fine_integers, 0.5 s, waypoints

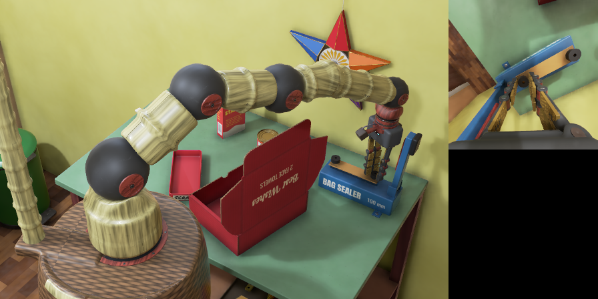R 621 -531 115, 0 2 -100, 73 68 1, 26. Base. Camera -898 -463 1425, 74 19 -64, 24 -97 -1
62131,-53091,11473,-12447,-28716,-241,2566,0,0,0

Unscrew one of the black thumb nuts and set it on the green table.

62187,-53064,11531,-1203,-31348,-253,1589,-8,-8,-1
